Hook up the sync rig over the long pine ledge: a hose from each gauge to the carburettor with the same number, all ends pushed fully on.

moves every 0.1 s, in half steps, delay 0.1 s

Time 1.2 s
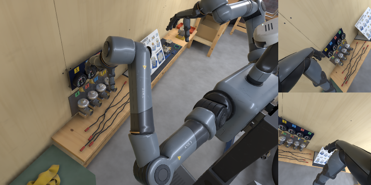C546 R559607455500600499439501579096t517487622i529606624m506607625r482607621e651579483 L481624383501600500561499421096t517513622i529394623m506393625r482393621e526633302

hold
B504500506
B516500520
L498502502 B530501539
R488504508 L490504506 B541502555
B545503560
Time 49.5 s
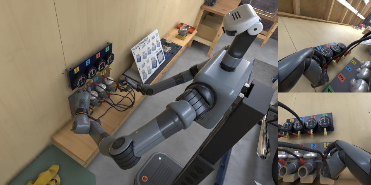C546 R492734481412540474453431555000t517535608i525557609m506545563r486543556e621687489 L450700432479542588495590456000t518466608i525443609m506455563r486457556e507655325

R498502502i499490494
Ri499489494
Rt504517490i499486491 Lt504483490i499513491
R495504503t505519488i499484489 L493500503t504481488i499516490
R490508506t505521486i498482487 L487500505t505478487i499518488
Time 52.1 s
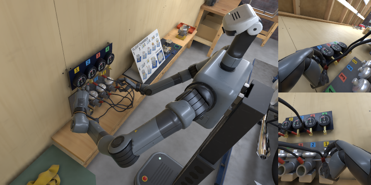C546 R491735482412540474452432555005t516531607i525561609m506545563r486543556e619686489 L448700433479542589494590456005t517469608i525440609m506455563r486457556e506656327

Rt501499500m500498507r500498506 Lt501503499
Rm500498507r500498508 L500500500t500500499i500499500m500501504r500501503
R502498500m500500506 L501500496t500499500i500499500m500501507r500501505
R520492504m500501505r500500504 L504494480m500501508r500501505
R540486513502500500500 L509490461500498502500t500499500m500500506r500501505e507474469
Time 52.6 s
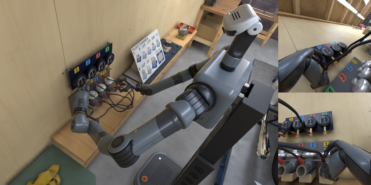C546 R492734482412540474452432555006t517530607i525563609m506543573r487540565e621686490 L448700432480542588494590456007t517471608i525438609m506457570r487458561e506655326

R558484523514508501500r500500502 L512492445494486507500m500500505r500501505
R569486530528518502500m500500501 L518500438489472514500r500501504
R576490536537526498500 L518512437483462519500r500501503
R577496542541532491500e576502489 L516528440479456522500
R569504546541536483500e567500484 L514542448479456520500
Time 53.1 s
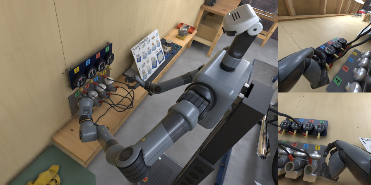C546 R511731492411546501459420544007t517530607i525563609m506544575r487540567e640686490 L451702415452547574497583444007t517470608i525438609m506457575r487460567e516648309

R563508549540536478500e557500482 L510550455480458518500
R555512547537534473500e545502482 L506556462478462517500e544532479
R549514546535534471500e533502483 L505560468478464516500e540538488
R543514545534534467500e520504484 L504562474479464512500e537548498
R535514543531534464500e509506488 L502560482478466507500e532550505
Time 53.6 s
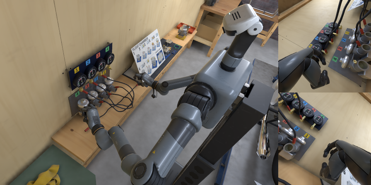C546 R525735505429557542452418531007t517530607i525563609m506544575r487540567e651686487 L453716405426550545507572431007t517470608i525438609m506457575r487460567e526654304

R528516539527536463500e496510489 L500558490477468503500e522546513
R522516538525536461500 L497556495477468501500e512542519
R515514534520534457500 L496554501476468497500e502538527
R508512528514536456500 L497550505475468492500e493532531
R501512523508536455500 L498546510476468490500e483530537
